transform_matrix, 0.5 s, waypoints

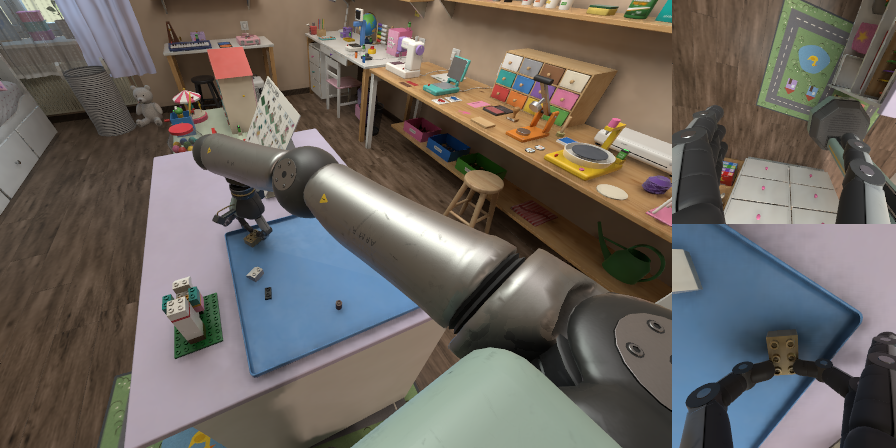R 719 -135 25, 0 0 -100, 91 42 1, 17, tips 0 -18 130, 23 98 133, 0 17 131, -23 100 131. L 421 557 251, 0 0 -100, 0 -100 0, 126, tips 0 76 145, 23 -74 147, 0 -74 147, -23 -74 147. Base. Head -32 43. Camera 125 -41 594, 62 -38 -69, -52 -85 0
right matrix: -0.423 0.906 0.004 0.719 0.906 0.423 0.003 -0.135 0.001 0.005 -1.000 0.025; gripper: 0.017; thumb: 0.000 -0.018 0.130; index: 0.023 0.098 0.133; middle: 0.000 0.017 0.131; ring: -0.023 0.100 0.131
left matrix: 1.000 0.000 -0.002 0.421 0.000 -1.000 -0.002 0.557 -0.002 0.002 -1.000 0.251; gripper: 0.126; thumb: 0.000 0.076 0.145; index: 0.023 -0.074 0.147; middle: 0.000 -0.074 0.147; ring: -0.023 -0.074 0.147
base: 0.000 0.000 0.000
head: -0.550 0.759

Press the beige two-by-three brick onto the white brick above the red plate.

right matrix: -0.424 0.906 0.004 0.719 0.906 0.424 0.003 -0.134 0.001 0.005 -1.000 0.043; gripper: 0.002; thumb: 0.000 -0.013 0.125; index: 0.023 0.092 0.138; middle: 0.000 0.006 0.125; ring: -0.023 0.092 0.137
left matrix: 1.000 0.000 -0.001 0.421 0.000 -1.000 -0.001 0.557 -0.001 0.001 -1.000 0.251
